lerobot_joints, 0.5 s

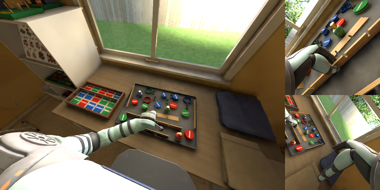R joints 116 133 -88 135 136 -81 29, 298 -365 442, -1 0 -100, 92 39 -1, 81, tips 13 -10 103, 18 89 104, 3 90 105. L joints 18 17 -46 106 20 -95 83, 403 67 30, 0 0 -100, -100 -1 0, 14, tips 12 -26 105, 17 -53 106, 4 -53 105. Torso joints 300. Camera 102 24 664, 60 22 -77, 32 -95 -2
{"right_j1.pos": 116.0, "right_j2.pos": 132.5, "right_j3.pos": -87.6, "right_j4.pos": 135.0, "right_j5.pos": 135.9, "right_j6.pos": -81.3, "right_j7.pos": 28.7, "right_grip.pos": 100, "right_thumb_x.pos": 12.6, "right_thumb_y.pos": -10.4, "right_thumb_z.pos": 103.3, "right_index_x.pos": 17.8, "right_index_y.pos": 89.0, "right_index_z.pos": 104.3, "right_middle_x.pos": 3.4, "right_middle_y.pos": 89.6, "right_middle_z.pos": 105.3, "left_j1.pos": 17.5, "left_j2.pos": 17.3, "left_j3.pos": -45.5, "left_j4.pos": 105.7, "left_j5.pos": 20.3, "left_j6.pos": -95.0, "left_j7.pos": 83.0, "left_grip.pos": 18, "left_thumb_x.pos": 12.4, "left_thumb_y.pos": -25.8, "left_thumb_z.pos": 104.8, "left_index_x.pos": 17.4, "left_index_y.pos": -52.8, "left_index_z.pos": 105.8, "left_middle_x.pos": 3.9, "left_middle_y.pos": -52.8, "left_middle_z.pos": 105.5, "t1.pos": 300.3}

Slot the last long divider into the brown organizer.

{"right_j1.pos": 116.0, "right_j2.pos": 132.5, "right_j3.pos": -87.6, "right_j4.pos": 135.0, "right_j5.pos": 135.9, "right_j6.pos": -81.3, "right_j7.pos": 28.7, "right_grip.pos": 100, "right_thumb_x.pos": 12.6, "right_thumb_y.pos": -10.3, "right_thumb_z.pos": 103.3, "right_index_x.pos": 17.8, "right_index_y.pos": 89.0, "right_index_z.pos": 104.3, "right_middle_x.pos": 3.4, "right_middle_y.pos": 89.6, "right_middle_z.pos": 105.3, "left_j1.pos": 17.4, "left_j2.pos": 17.3, "left_j3.pos": -45.8, "left_j4.pos": 105.1, "left_j5.pos": 19.9, "left_j6.pos": -94.2, "left_j7.pos": 83.0, "left_grip.pos": 4, "left_thumb_x.pos": 12.4, "left_thumb_y.pos": -32.8, "left_thumb_z.pos": 104.8, "left_index_x.pos": 17.4, "left_index_y.pos": -45.8, "left_index_z.pos": 105.8, "left_middle_x.pos": 3.9, "left_middle_y.pos": -47.8, "left_middle_z.pos": 105.5, "t1.pos": 300.3}
